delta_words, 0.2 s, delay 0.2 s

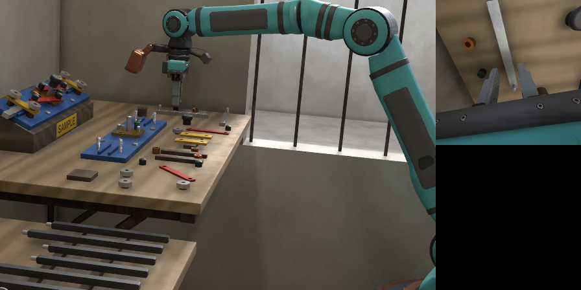R -94 402 2099, 0 100 0, -10 0 -100, 30. Camera 447, 2 24 97, 100 -7 0

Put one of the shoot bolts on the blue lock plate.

R left 1 down 7 near 1
